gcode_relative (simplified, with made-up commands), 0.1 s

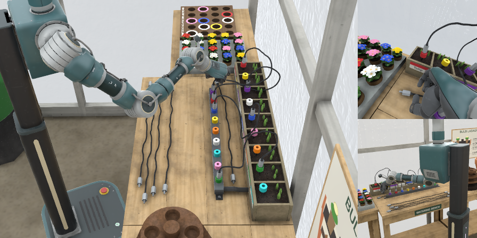R 691 -9 54, 15 36 -92, 91 -40 0, 11, tips 17 27 106, 18 63 106, 6 43 73, -10 41 65, -21 39 58. Base. Camera -40 -1353 1192, 28 69 -67, 92 -40 -3

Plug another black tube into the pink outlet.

G91 G1 X1.3 Y1.4 Z-2.8 A-0.3 B0.0 C1.0 S14.4
